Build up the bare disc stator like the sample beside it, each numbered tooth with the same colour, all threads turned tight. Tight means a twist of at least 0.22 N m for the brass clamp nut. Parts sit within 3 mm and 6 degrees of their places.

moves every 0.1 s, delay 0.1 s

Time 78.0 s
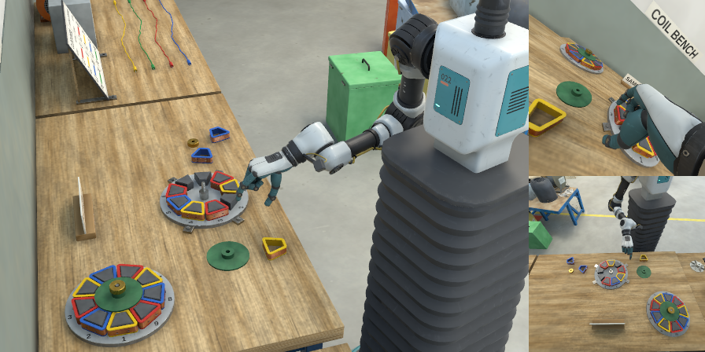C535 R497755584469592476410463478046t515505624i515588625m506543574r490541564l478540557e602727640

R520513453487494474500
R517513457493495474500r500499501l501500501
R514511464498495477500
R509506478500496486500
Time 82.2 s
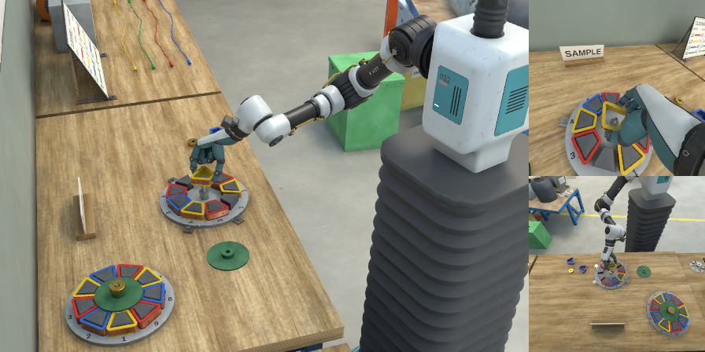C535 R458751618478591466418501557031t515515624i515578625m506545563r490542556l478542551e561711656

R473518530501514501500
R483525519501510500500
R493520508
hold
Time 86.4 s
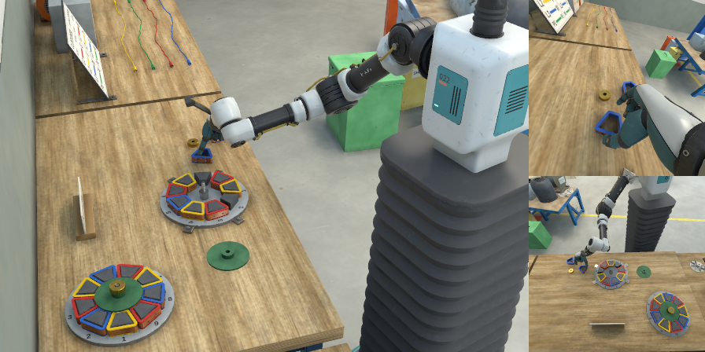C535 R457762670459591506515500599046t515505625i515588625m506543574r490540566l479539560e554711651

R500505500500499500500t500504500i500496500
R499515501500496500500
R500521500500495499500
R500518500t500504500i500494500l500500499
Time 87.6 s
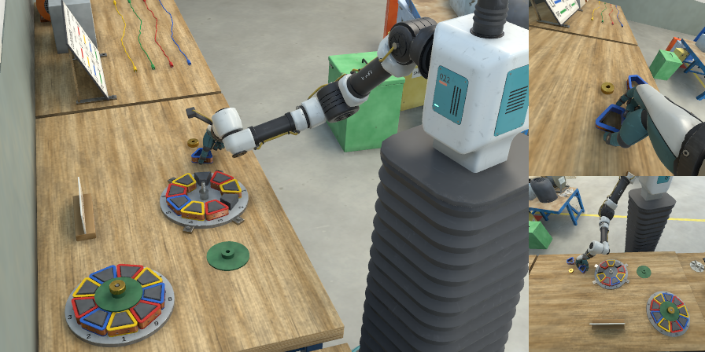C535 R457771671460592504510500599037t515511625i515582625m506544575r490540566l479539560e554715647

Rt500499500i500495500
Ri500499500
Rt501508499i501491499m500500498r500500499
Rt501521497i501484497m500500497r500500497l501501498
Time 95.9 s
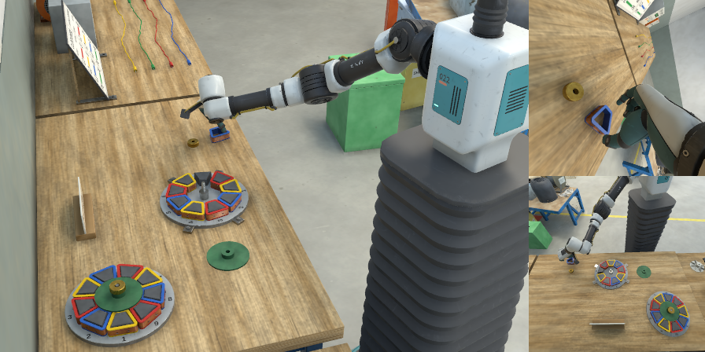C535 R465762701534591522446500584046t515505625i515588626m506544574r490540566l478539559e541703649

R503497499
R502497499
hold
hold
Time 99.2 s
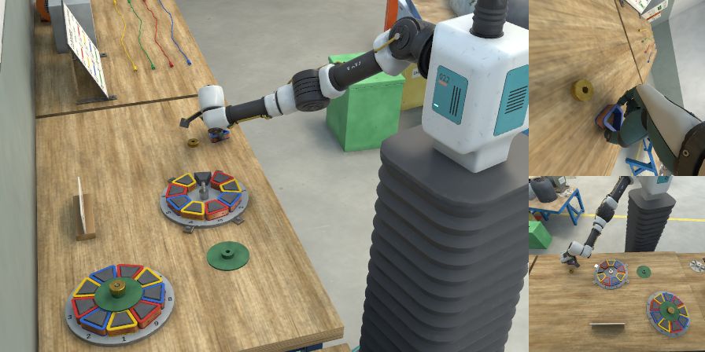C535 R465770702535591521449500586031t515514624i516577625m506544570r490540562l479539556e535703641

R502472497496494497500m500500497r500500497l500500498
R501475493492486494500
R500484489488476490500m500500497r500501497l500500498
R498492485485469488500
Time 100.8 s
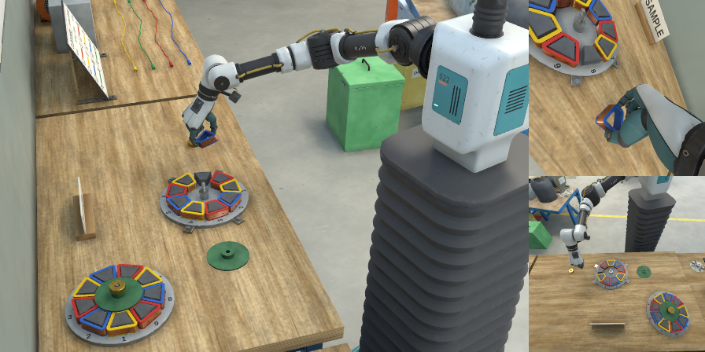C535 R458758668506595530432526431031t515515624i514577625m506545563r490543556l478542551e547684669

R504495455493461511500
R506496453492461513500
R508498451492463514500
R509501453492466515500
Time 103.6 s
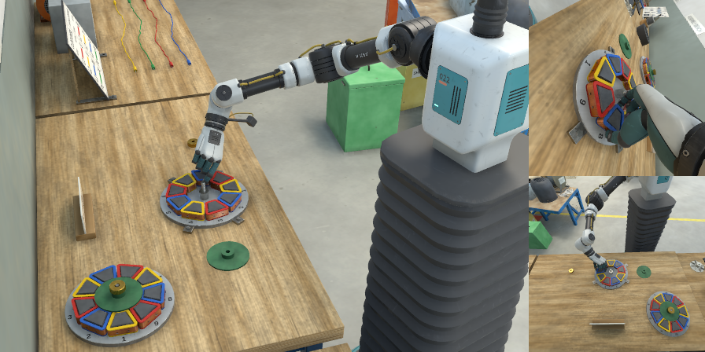C535 R459767634460591495510499401031t513515624i514577625m506545563r490543556l478542551e548695663

R501501499
hold
hold
Rt502517497i503484497
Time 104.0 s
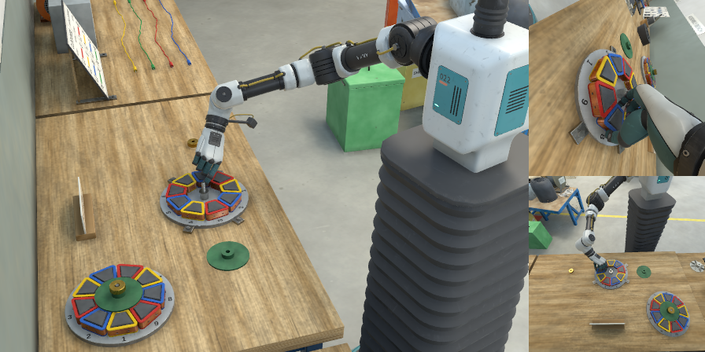C535 R459767634459591495510500401031t514515624i514577625m506545563r490543556l478542551e548695663

Rt500503500i500497500
R501499499t500498500i500502500
R501495499t500496500i500504500
R501479499t500493500i500508500m500500502r500499501l500499501
R501462496t501491500i500509500m500499506r500499502
R505458483501498500500t501495500i500506500m500498507r500498506l501498505
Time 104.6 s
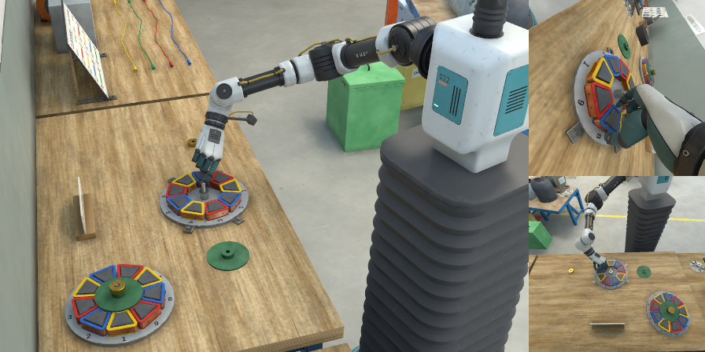C535 R459761634460591495510500401043t514507624i514585625m506544565r490542557l478541551e548689667

R510465469500496500500i501502500m500499507r500499504l501499504
R513479454500494500500t501501500m500500506r500499507l501499506
R514491445500492500500r500499505
R515498439500492500500l500499504
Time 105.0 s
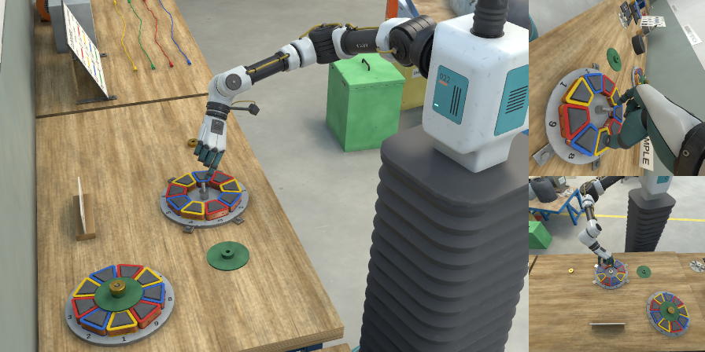C535 R463752621460591494516500401045t515506624i515587625m506543573r490541563l479540557e548682670

R516500439500492500500l500500502
R515503441500493500500r500500501l500500501
R515506441500493500500
R515508442500493500500
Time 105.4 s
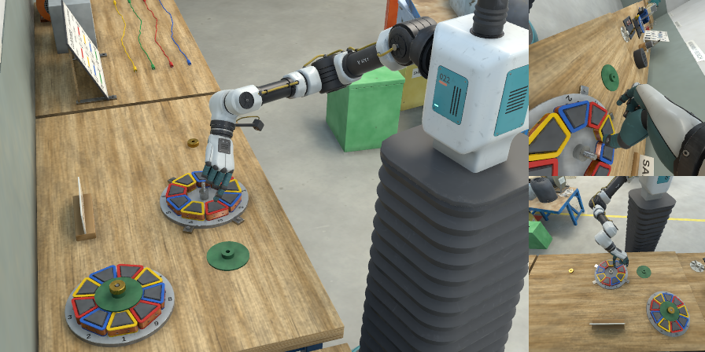C535 R470753594461591489528500404045t515506624i515587625m506544574r490540566l478539559e550705655

R516510442500492500500
R515512443500492500500
R515513444500493500500
R514513447500494500500
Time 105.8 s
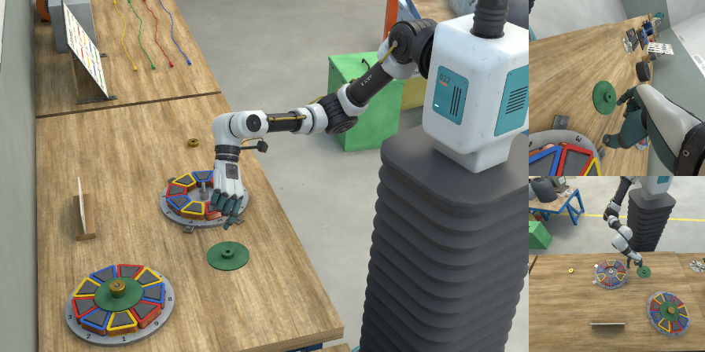C535 R476758570463592485538500407045t515506624i515587625m506544574r490540566l478539559e553722632

R512512454500494500500
R508507472
R504502489
hold
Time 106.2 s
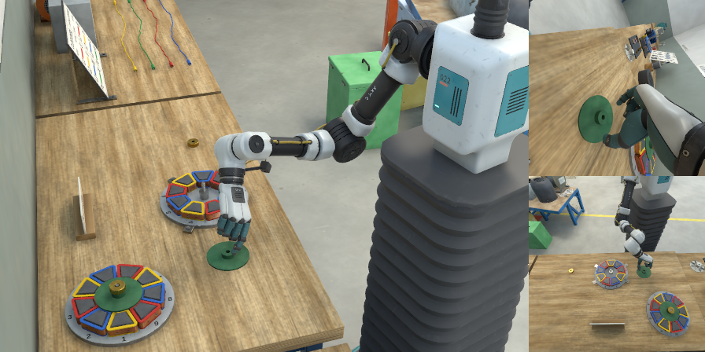C535 R479762558464592483543500410045t515506624i515587625m506544574r490540566l478539559e555727618

hold
hold
hold
R500500500
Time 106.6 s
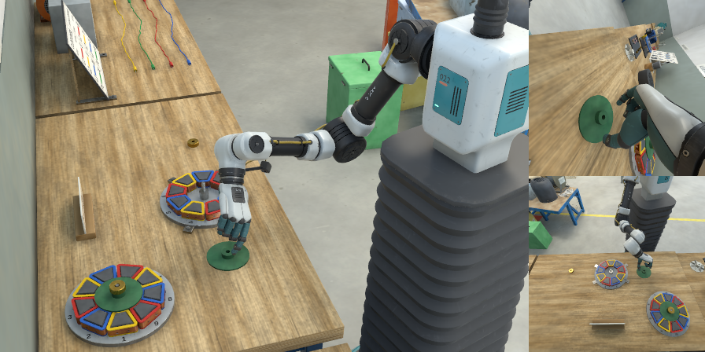C535 R479762558464592483543500410045t515506624i515587625m506544574r490540566l478539559e555727617

hold
hold
R500499500
hold
hold
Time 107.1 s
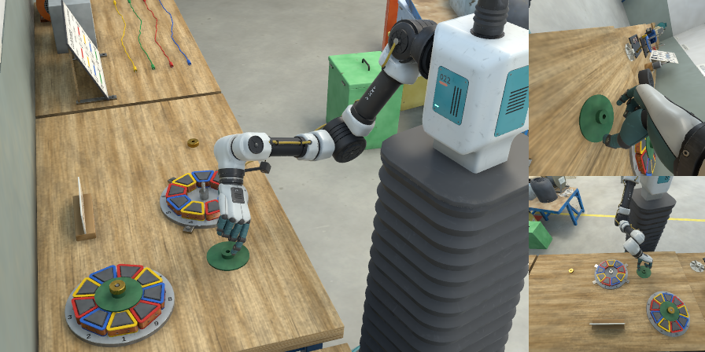C535 R478763558464592483543500410045t515506624i515587625m506544574r490540566l478539559e555727618

R503508499t500507500i500493500
R504517499t500511500i500488500
R504520499t500511500i500488500
R502515499500500501500t500509500i500495500
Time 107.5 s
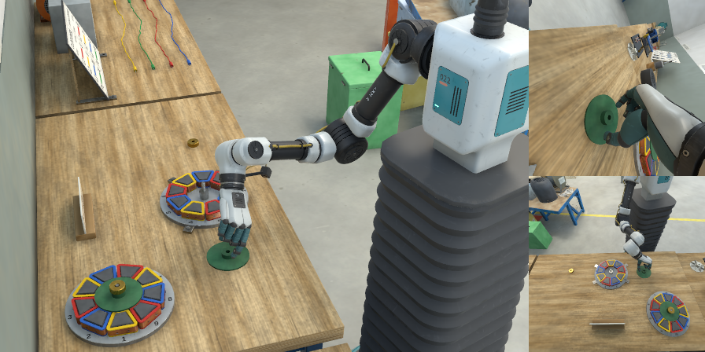C535 R479768558464592483543500410031t515515624i515577625m506544574r490540566l478539559e556728617

R501508499t500502500i500496500
Rt500502500
Rt500499500i500498500
Rt501509498i501490498m500500499r500500499l501500499
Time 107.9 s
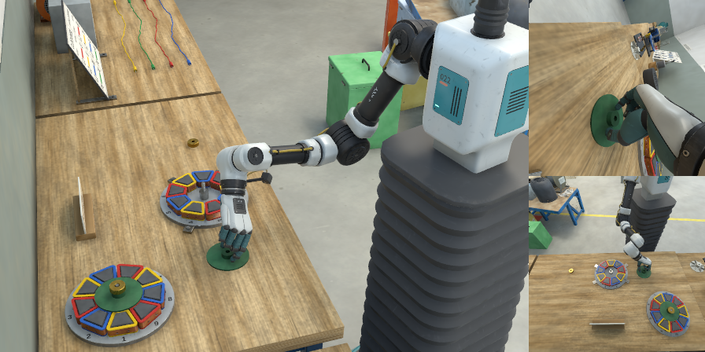C535 R479770558463591483543500410026t515518624i515575626m506544574r490540566l478539559e557728616

Rt501517497i502482496m500500497r500500497l501500497
Rt502520496i503480495
R501499500t501516496i502484496m500500497r500500497
R501489501t501510498i501489498m500500497r500500497l501500498
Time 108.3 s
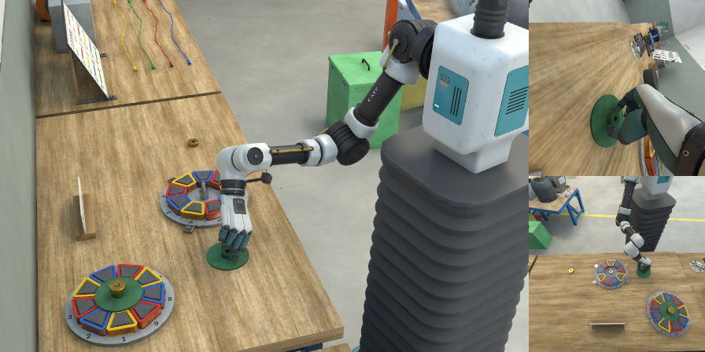C535 R479771558463591483543500410015t515525623i516566624m507544571r490540563l479539557e557728616

R499472504500501500500t501505499i500495499m500500497l501500498
R495460515500506500500m500500497r500500497l500500498
R490462533500512500500m500500497r500500497l500500498
R486470549500517500500t500508499i501492499m500500497l500500498
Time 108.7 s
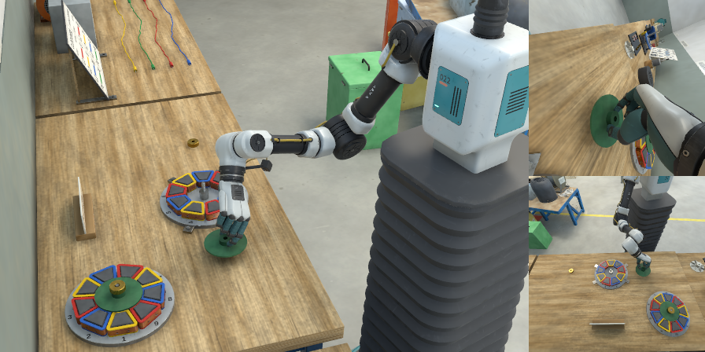C535 R478760563462591485538500407016t515525624i515567625m507544567r490540560l479539554e555727621

R483476557500520500500t500510498i501490498m500500497r500501497l500501498
R482482559500522500500t501512497i502488497
R482487559499522500500t501514497i502486496m500501498l500501499
R482492559499522500500t501516496i502484495r499501499l500501499
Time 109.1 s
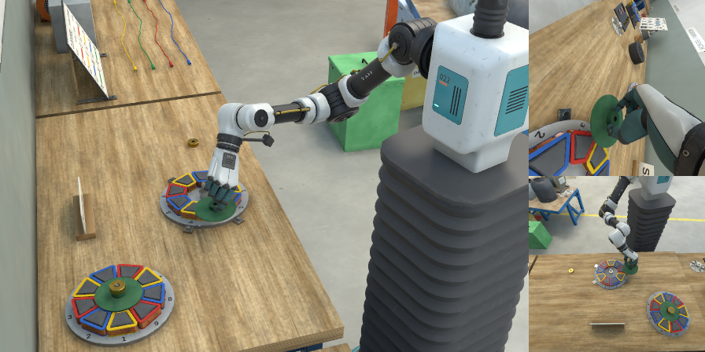C535 R469752589460592497507500400015t515525624i516567625m507544564r490541557l479540552e554710653

R481496561500522500500
R482500555501520500500t502519495i503481494r499501499l500501499
R485504545501516501500t501519495r500502499
R490505530500511501500
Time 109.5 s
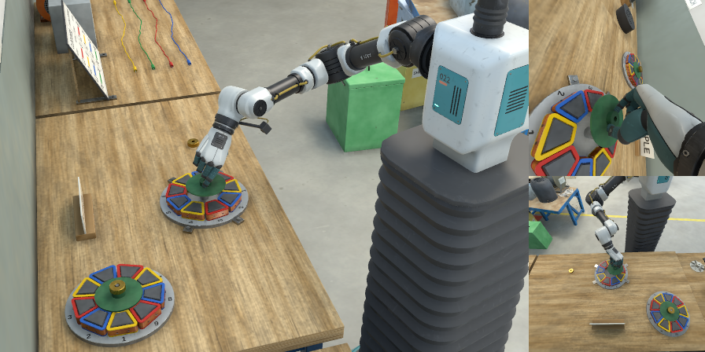C535 R462752612461592508480500402015t515525624i516566625m507545563r490542556l478542551e554692668

R496503514
hold
R501498499501501500500
R501498499
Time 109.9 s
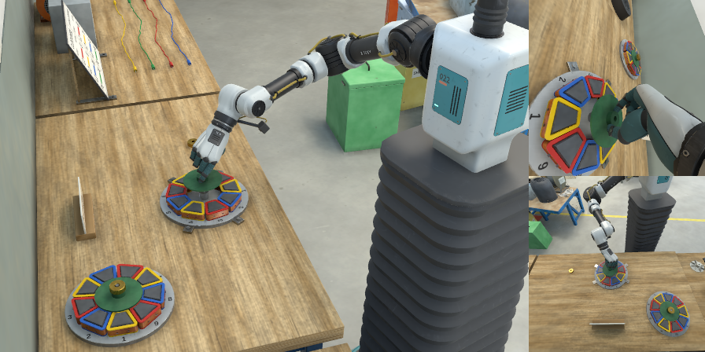C535 R461753616461591510475500403015t515526624i516566625m507545563r490543556l478542551e554690669

hold
hold
R501500498
R501502496
R501504497
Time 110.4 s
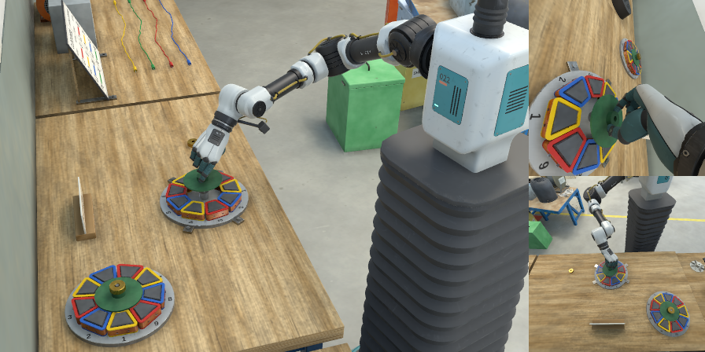C535 R461753616461591510474500403015t515526624i516566625m507545563r490543556l478542551e554692669

R501504498
R501504499
R501505499
R501505499
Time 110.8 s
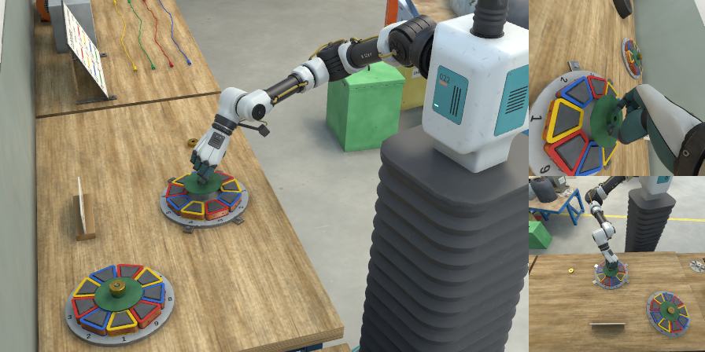C535 R461755615461591510474500403015t515526624i516566625m507545563r490543556l478542551e555694667

R501504499t503519495
R501504498
R501505498
R501504499
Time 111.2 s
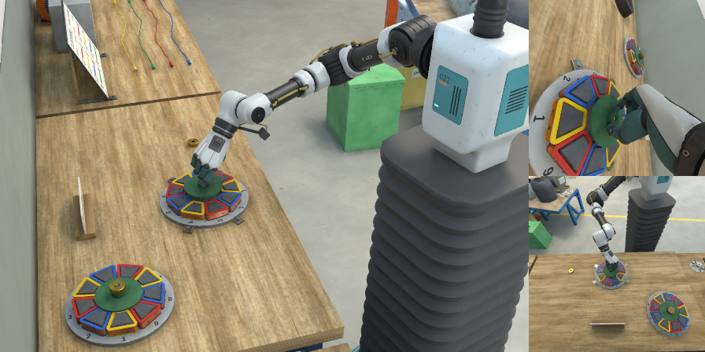C535 R461758615461591510474500403015t515526624i516566625m507545563r490543556l478542551e556697666

R501504499
R501504499
R501505499
R501505499
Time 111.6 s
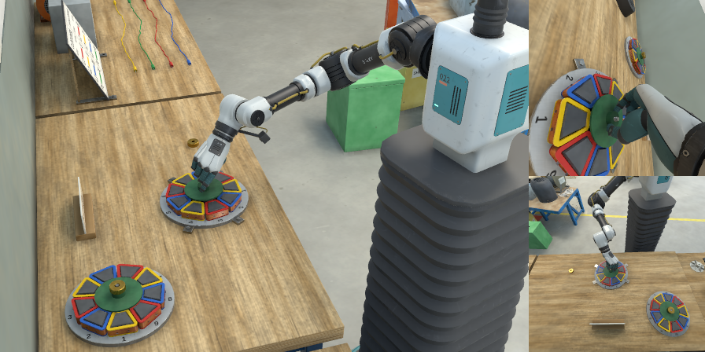C535 R461760615461591510474500403015t516526624i516566625m507545563r490543556l478542551e556700664

R501504499
R500502499
hold
R500499499500500500500
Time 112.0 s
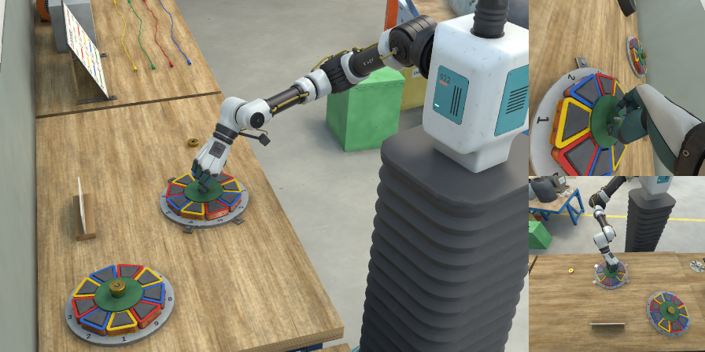C535 R461762615460591510474500403015t515526624i516566625m507545563r490543556l478542551e557702663

R500499500
hold
hold
hold
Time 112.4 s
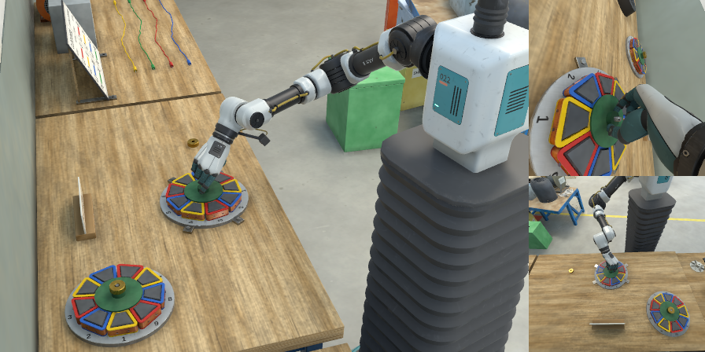C535 R461762615460591510474500403015t515526624i516566625m507545563r490543556l478542551e557701663

hold
R501498499t502516496i502484496
Rt501507499i501493499
R501497499t500499500i500501500
R501495499t500497500i500503500
R500487499t500496500i500505500
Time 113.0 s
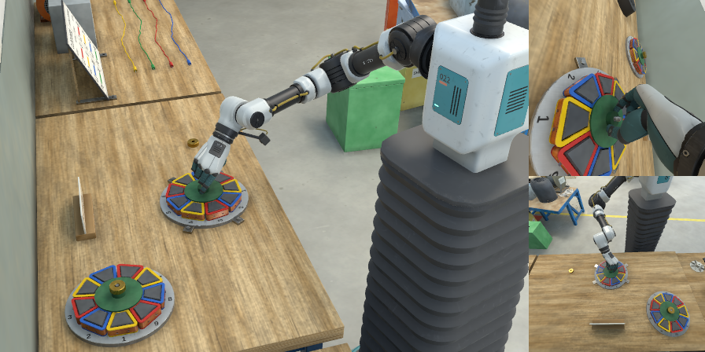C535 R461761615461591510474500403018t516524624i516568625m507545563r490543556l478542551e557700664

R500479499t500493500i500507500m500499504r500498504l500499503
R501474499m500499507r500499503
R501475499i499504500m500498507r500498507l501498506
R501483499t499499500m500500506r500500504l500499503
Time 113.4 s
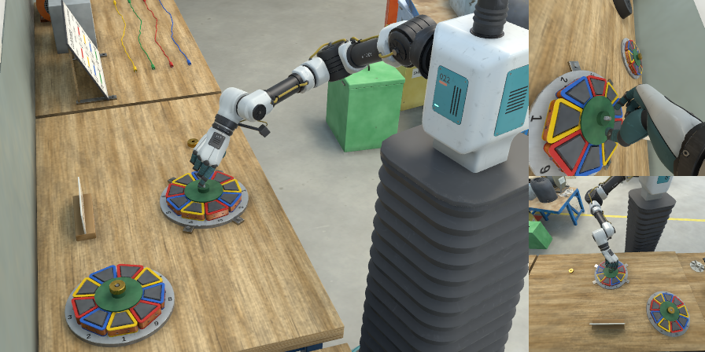C535 R461754615461591510474500403027t515518624i516575625m507544568r490542559l478541553e555694668

Rm500500504r500500504l500500503
Ri500501500m500501503r500500502l500500502
Rr500500502
Rr500500502
Rm500500501r500500502l501500501
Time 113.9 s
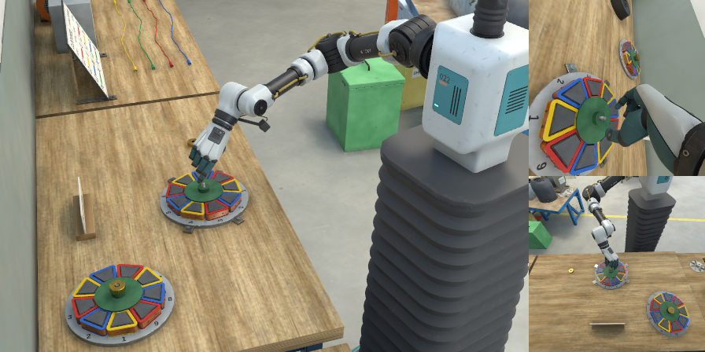C535 R461751615461591510474500403028t515517624i515576625m507544574r490541565l478540558e554689670

Rr500499501
R500498498r500499501
Rl500499501
hold
hold
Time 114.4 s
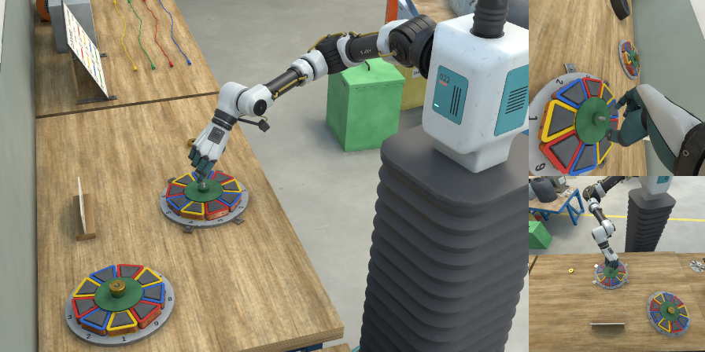C535 R461751615461591510474500403028t515517624i515576625m507544574r490540566l478539559e554689670

Rt500499500i500502500
Rt500493501i501509501m499501511
Rt500483502i504516502m498509532
Rt501477500i505524499m499538547
Rt501478498i506520498m500559539
Rt500486497i505513498m501546521
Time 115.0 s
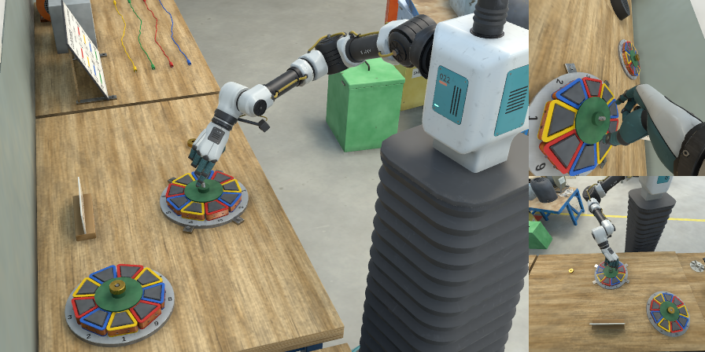C535 R461751615461591510474500403066t515498626i519597626m504563616r490540566l478539560e554689670

Rm502527503
Rm501512499
hold
R496500508499505498500t500511501i501488500m500489499
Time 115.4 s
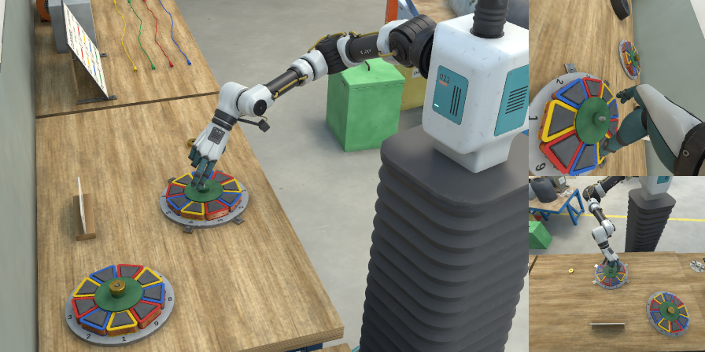C535 R461751615461591510474500403096t515488623i523604625m506602626r490540566l478539560e554689670

R487502523498515496500m500488500
R479504539497526494500t500515501i500489500m500488500
R475506549496533493500t500512500i500489500m500488500
R475506555494536492500t500512500i500487500m500488500
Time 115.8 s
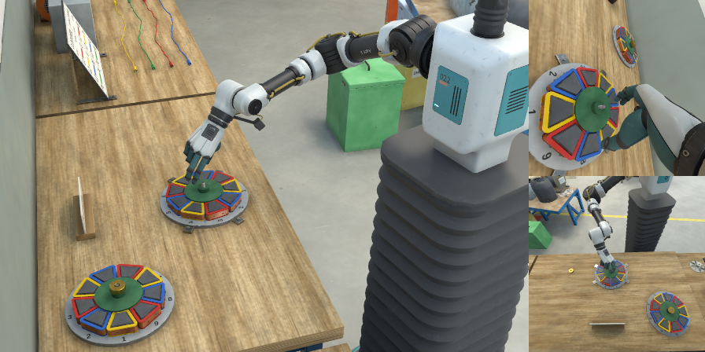C535 R457752624468593515457499410078t515500624i524592625m506593625r490540566l478539560e553689669

R478507558493538493500t500511500m500489500
R482507558493538494500t500506500i500499500m500499500
R486507557493539495500i500498500m500497500
R490506557493539497500
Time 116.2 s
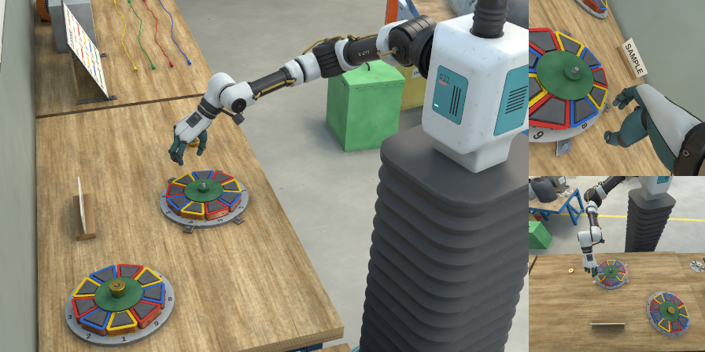C535 R447757650489598517414499448054t515513624i524581625m506582625r490540566l478539560e551692666

R494507557493539498500t500508499i499493499m500493499r500500498l501501498
R498507557492539499500t500503500i500498500m500498500r499500500l501500500
R502508557492539499500t501510499i500495500m500495499r500500498l500501498
R505507553493537500500t500497500i500502500m500502500r500500501l500500501
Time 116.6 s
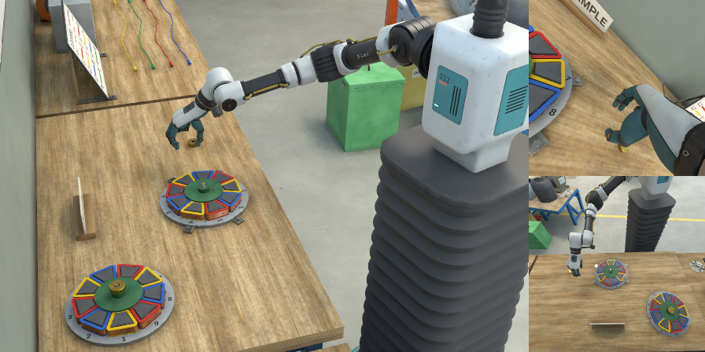C535 R445760670498600509400499493044t515518624i523576625m506577625r490540565l479539558e549694664

R507506547494534501500i500502500m500502500
R507503533496526501500
R505500516
R502499503500504500500
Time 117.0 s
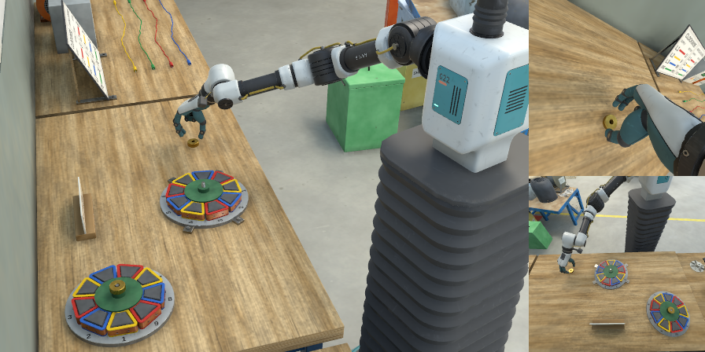C535 R447763688500600500408500538048t515516624i523578625m506578625r490540566l479539559e547695662

R501498499
hold
hold
hold
R502497499
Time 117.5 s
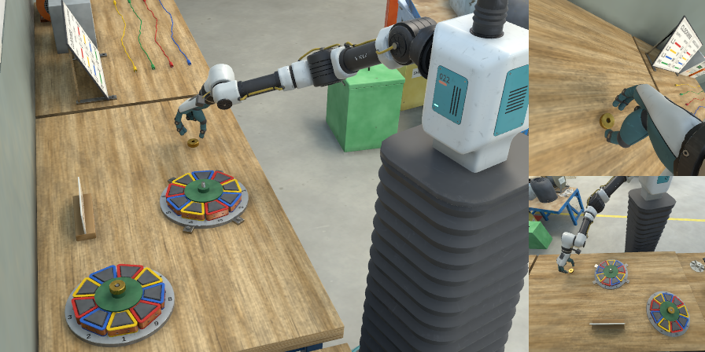C535 R447763690500600500409500542049t515515624i524578625m506579625r490540566l479539559e547696661

hold
hold
R502497498
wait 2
R502508501t500504500i500496500m500496500
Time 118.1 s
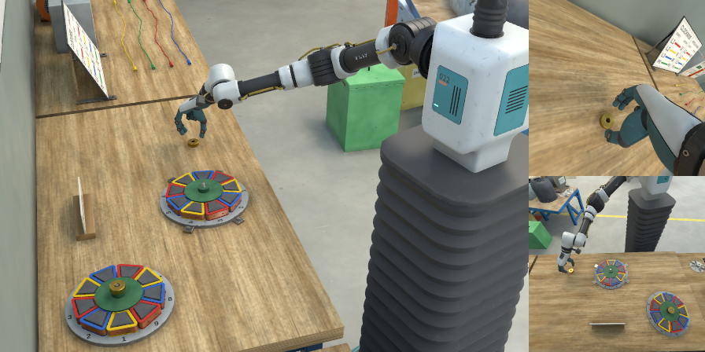C535 R447763690500600500409500542049t515515624i524578625m506579625r490540566l479539559e547695662

R501518502500500501500t500506500i500498500m500498500
R501521500t500503500i500497500m500497500
R501515499t500506500i500497500m500498500
R502507498t500499500i501500500m500501500
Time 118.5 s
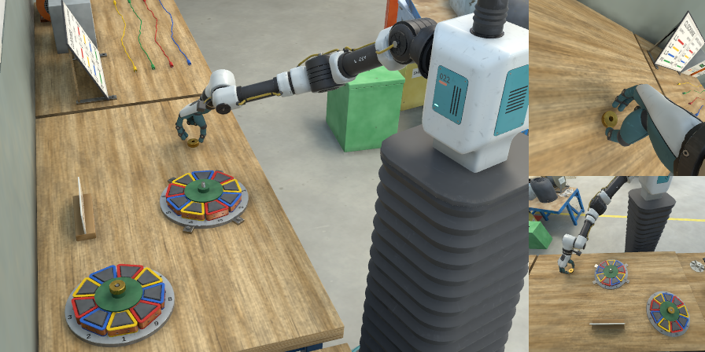C535 R447770690500600500409500541042t515519624i523576625m506576625r490540566l479539559e544700655

Rt500505500i500498500m500498500r500500499l500500499
Rt500498500i500501500m500500501r500500501l500500501
Rm500499500r500500501
R502498499r500500501l500500501
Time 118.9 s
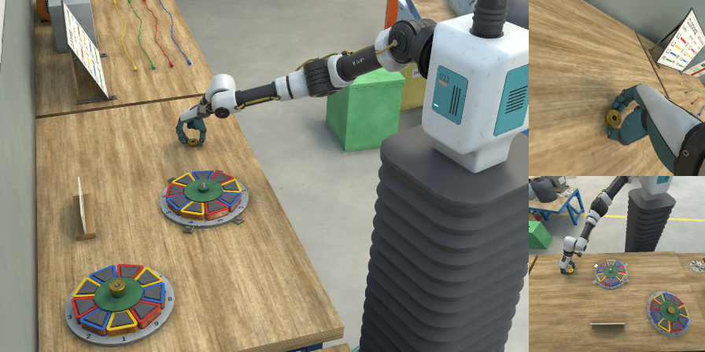C535 R447771690500600500409500541038t515522624i524574625m506575625r490540566l478539559e544700655

hold
hold
Rt500505500i500495500m500496500
hold
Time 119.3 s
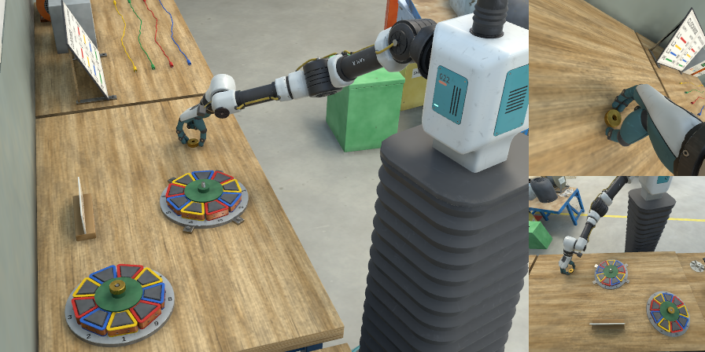C535 R447771691500600500409500541040t515520624i524574625m506574625r490540567l478539560e544700654

Rm500496500
Rt500499500i500495500m500496500
Rm500496500
Ri500501500m500496500
Ri500502500m500496500
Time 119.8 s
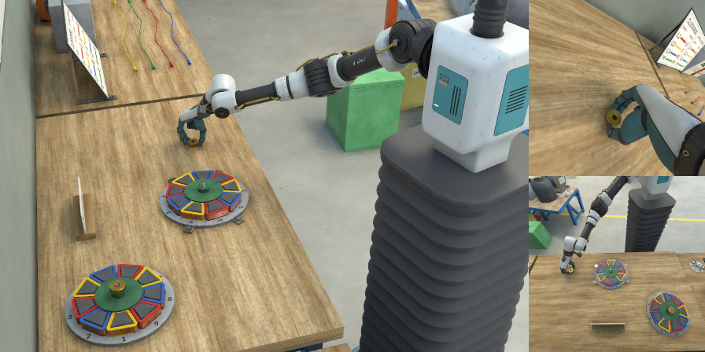C535 R447771691500600500409500541032t515521624i524568625m506568625r490540567l478539560e544700654

Ri500502500m500495500
Rt500504500i500497500m500499500r500500499l501500499
Rt501509499i499494499m500498499r500500497l501500497
hold
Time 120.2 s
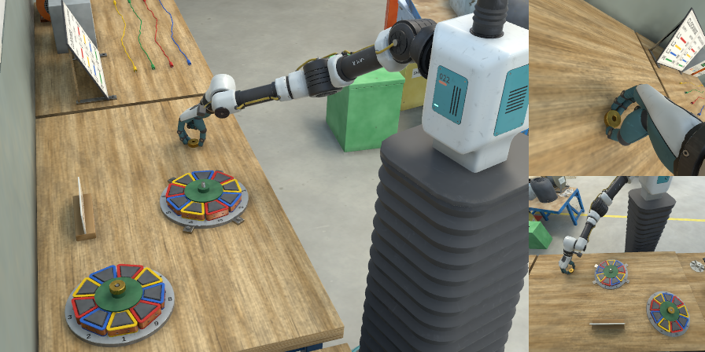C535 R447771691499600500409500541032t515521624i524569625m506566626r490540566l479539560e544700654

Rt500509498i500496499m500496498r500500497
R502490498t500510498i500495499m500495498r500500497l501500497
R502477498t500511498i500494499m500494498r500500497
R501466490500495499500t501513498i499493499r500500497
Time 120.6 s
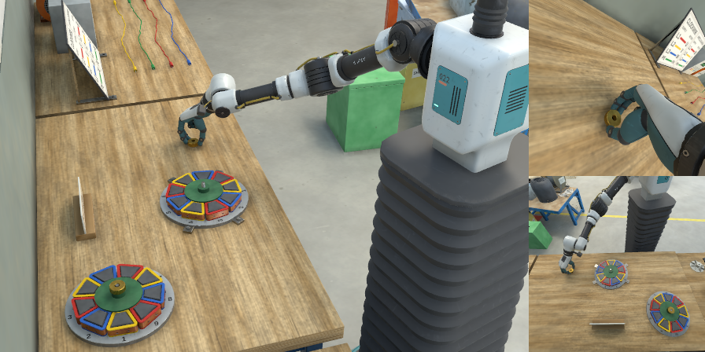C535 R447768690500600500409500542029t515523624i524567625m506566625r490540562l479539555e546699658

R502463475500486497500r500500497l500500498
R503467457499476495500t501515496i499493498m500493497l500500498
R504473445499468494500t501516496i499492498m499492497r500501497l500500498
R505478438499463494500t502517496l500501498
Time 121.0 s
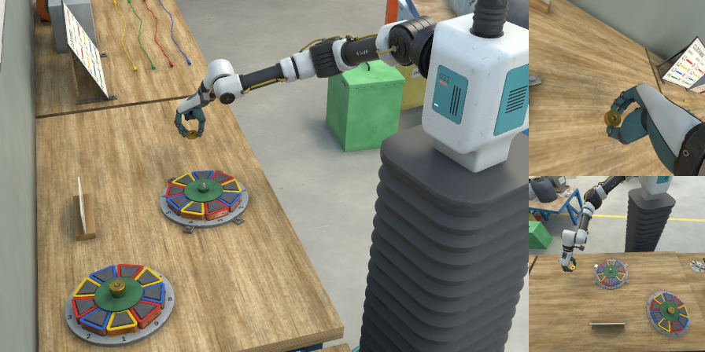C535 R448756676505600500401505514028t515523624i524567625m506566625r490540559l479539553e549688667

R507482435498461495500
R509486435498460497500m500492497r499501499
R510489436497459498500
R512492438497458500500i498491497r500501499l500501499
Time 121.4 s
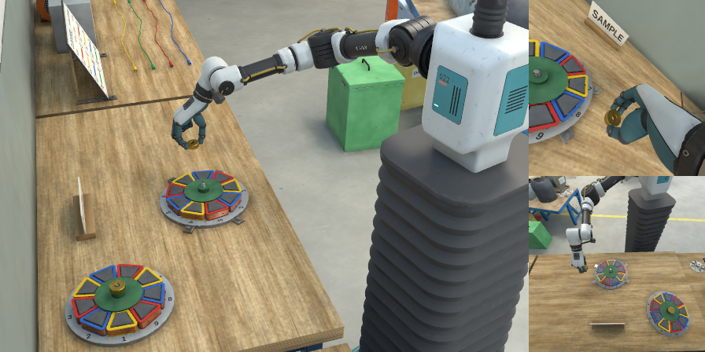C535 R451752651510599503408510461028t515524624i524567626m506566625r490541557l479540552e547686668

R513495438496458501500
R515498440496458503500
R516499443496459504500r499501499l500501500
R516501449496462505500
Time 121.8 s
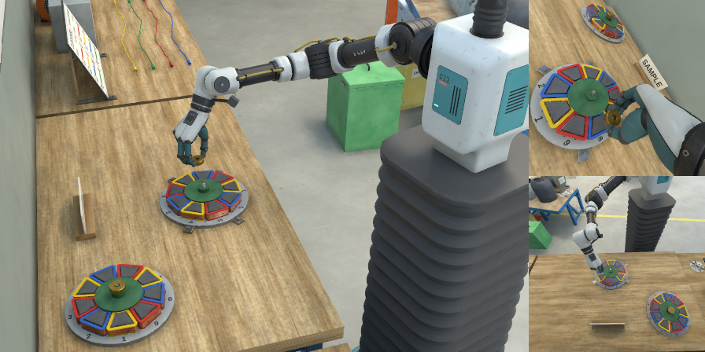C535 R456751631506600503439506421028t515524624i523567625m506566625r490542556l478541551e545691663

R515505457496468504500
R511506471497478503500
R506503486
R502499497499497501500
